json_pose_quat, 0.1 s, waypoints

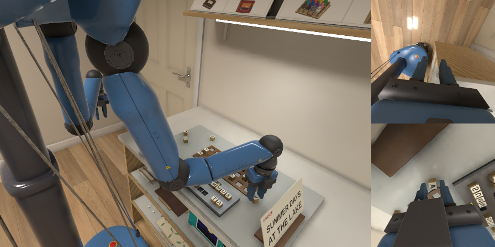R 470 -392 886, 0 0 -100, -90 44 0, 34. L 249 459 919, 0 0 -100, 100 0 0, 34. Base. Camera -104 -613 1502, 59 63 -51, 75 -66 4
{"right": {"position": [0.470, -0.392, 0.886], "rotation": [0.000, 0.529, -0.848, -0.001], "gripper": 0.034}, "left": {"position": [0.249, 0.459, 0.919], "rotation": [0.002, 0.706, 0.708, -0.001], "gripper": 0.034}, "base": [0.000, 0.000, 0.000]}

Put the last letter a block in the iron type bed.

{"right": {"position": [0.470, -0.392, 0.882], "rotation": [-0.003, 0.527, -0.850, 0.000], "gripper": 0.000}, "left": {"position": [0.250, 0.459, 0.920], "rotation": [0.000, 0.706, 0.708, 0.007]}, "base": [0.000, 0.000, -0.001]}
